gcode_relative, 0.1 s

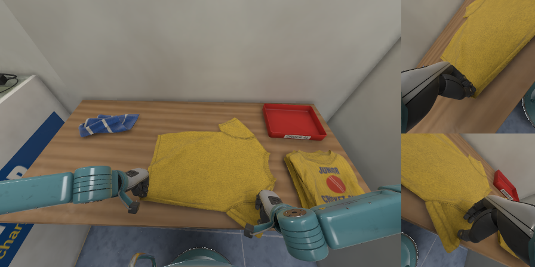R 270 -187 26, -13 3 -99, 97 -20 -13, 30, tips 15 24 124, 21 69 125, 4 69 125. L 327 192 42, -21 5 -98, -94 25 21, 0, tips 14 -47 123, 22 -48 125, 4 -46 124. Base. Head 0 50. Camera 138 0 580, 64 0 -77, 0 -100 0

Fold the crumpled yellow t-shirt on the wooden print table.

T1 G91 G1 X-1.1 Y0.4 Z-4.0 A-0.5 B-2.3 C0.0 S30.0
